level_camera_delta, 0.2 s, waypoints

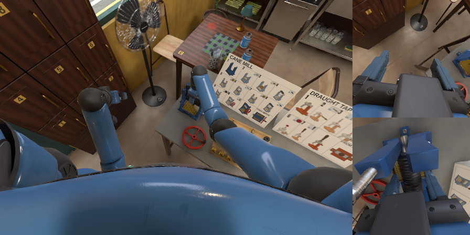R 111 790 504, 0 100 0, 56 0 83, 56. L -284 583 374, -11 82 56, 98 0 19, 94. Base. Camera 1708, 0 90 43, 100 0 0

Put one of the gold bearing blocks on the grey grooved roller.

R501452499500500500500 L500500500 B500500500
